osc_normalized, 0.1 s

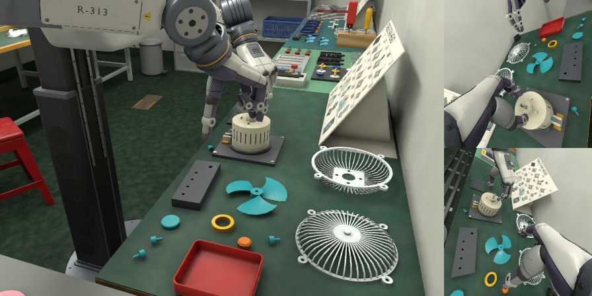R 459 -259 192, 0 0 -100, 50 86 0, 96, tips 15 -12 123, 23 105 124, 7 106 125, -10 40 66, -21 39 60. L 430 -1 130, 0 0 -100, -75 67 0, 42, tips 15 -19 124, 24 -75 126, 6 -75 125, -10 -40 66, -21 -39 59. Base. Camera 628 -820 459, -28 83 -48, 95 32 0

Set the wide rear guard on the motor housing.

[0.048, 0.021, -0.023, -0.010, -0.017, 0.045, -0.52, -0.001, 0.011, 0.001, 0.000, -0.014, -0.001, 0.001, -0.009, 0.002, 0.000, 0.000, 0.000, 0.000, 0.000, 0.000, 0.017, 0.001, 0.031, 0.000, 0.000, -0.014, 0.35, 0.000, 0.000, 0.000, 0.000, 0.000, 0.000, 0.000, 0.000, 0.000, 0.000, 0.000, 0.000, 0.000, 0.000, 0.000, 0.000, 0.000, 0.000]
